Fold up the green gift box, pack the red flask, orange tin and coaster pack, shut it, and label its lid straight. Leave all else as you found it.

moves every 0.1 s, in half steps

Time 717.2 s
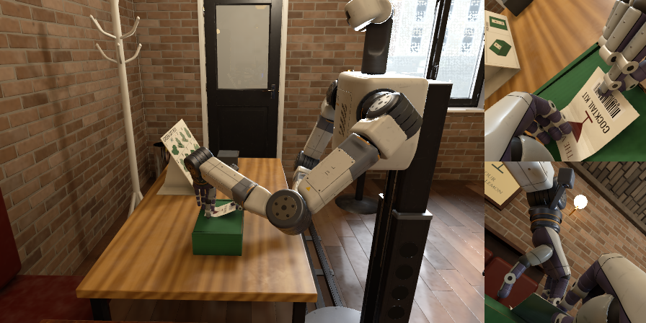C519 R491627500406534502466406501000t516540624i517551625m506545563r490543556l478542551e566617578 L470630493500599488498488401048t515486624i521423625m504423625r488420622l473418609e527594424

Rt500502499i500497499 Lm499495501
Rt500499500i500501500 Li500494501m499494501
Rt500498500i499502500 Lm499494502
Li501493501
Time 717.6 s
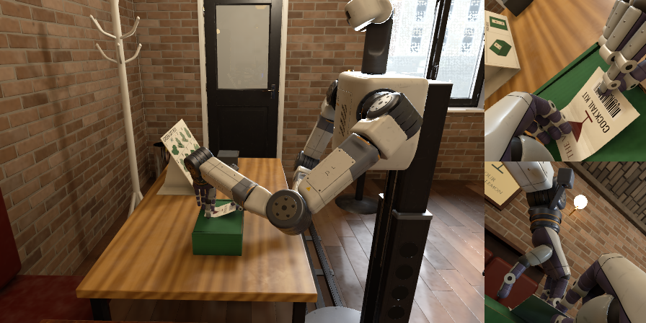C519 R492627500406534502466406501000t515537624i517552625m506545563r490543556l478542551e566617578 L470630493499599488498488401048t515486624i521423625m504421625r488420622l473418609e527594424

hold
Rt501498500i500503500 Li501493501m500495502
Li501492501
Lm500494502
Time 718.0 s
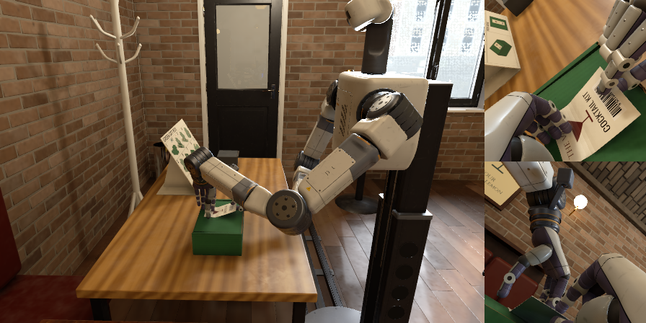C519 R492627500406534502466406501000t516535624i517554625m506545563r490543556l478542551e566617578 L470630493499599488498488401049t515486624i521423625m504421625r488420622l473418609e527594424

Rt500499499
Rt500497499i499505500m500500502r500499501l500499501 Li500491501
Rt500496499i499505500r500499502l500500503
Rt500496500i499505500m500499507r500498506l500499504
